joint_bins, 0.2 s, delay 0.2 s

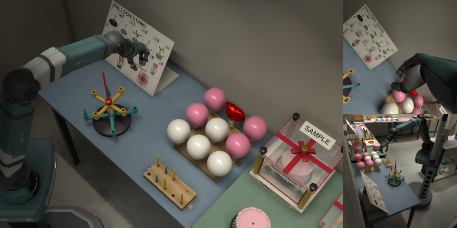R joints -48 19 90 34 -10, 461 454 398, 8 -7 -99, 56 83 -1, 24, tips 15 27 124, 21 66 125, 4 66 125. Torso joints 637. Base. Camera 574 -633 1597, 1 58 -82, 100 -1 1

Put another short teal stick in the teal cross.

143 122 143 120 124 64 128 128 128 128 128 128 128 128 128 128 128 128 128
